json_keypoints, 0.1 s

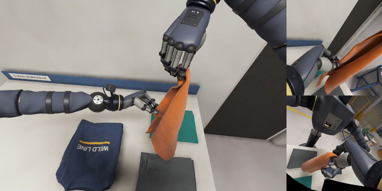R 403 -63 1388, -5 3 -100, -88 47 5, 0, tips 17 44 122, 21 58 125, 4 54 123, -13 53 122, -28 55 109. L 433 -13 1174, -34 -86 -38, -93 36 0, 0, tips 16 -37 126, 25 -52 126, 5 -50 126, -13 -47 122, -27 -49 109. Base. Head 6 49. Camera 128 8 1601, 66 7 -75, 10 -100 0
{"right": {"points": [408.2, -66.0, 1508.2, 411.5, -67.6, 1387.8, 393.9, -58.1, 1388.9], "thumb": [17.4, 43.9, 122.0], "index": [20.8, 58.3, 125.3], "middle": [3.8, 53.8, 122.5], "ring": [-12.6, 52.8, 121.6], "little": [-27.5, 54.7, 109.4]}, "left": {"points": [473.2, 90.2, 1219.2, 423.5, -9.7, 1173.8, 442.1, -17.0, 1173.8], "thumb": [16.4, -36.8, 125.6], "index": [24.6, -52.0, 126.3], "middle": [4.7, -50.5, 125.7], "ring": [-12.6, -47.0, 121.8], "little": [-27.1, -48.8, 109.5]}, "base": [0.0, 0.0, 0.000], "head": [0.099, 0.849]}

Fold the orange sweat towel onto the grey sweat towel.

{"right": {"points": [408.4, -67.3, 1508.0, 411.4, -69.1, 1387.7, 394.7, -58.3, 1388.7], "thumb": [17.8, 59.9, 114.8], "index": [20.1, 45.0, 120.2], "middle": [4.3, 52.7, 122.3], "ring": [-12.6, 52.7, 121.6]}, "left": {"points": [476.2, 103.5, 1225.0, 426.4, 3.7, 1179.7, 445.0, -3.6, 1179.7], "thumb": [18.2, -67.7, 112.0], "index": [18.8, -33.8, 118.1], "middle": [4.6, -42.6, 120.8], "ring": [-12.5, -47.4, 121.8], "little": [-27.0, -48.8, 109.5]}, "head": [0.097, 0.850]}
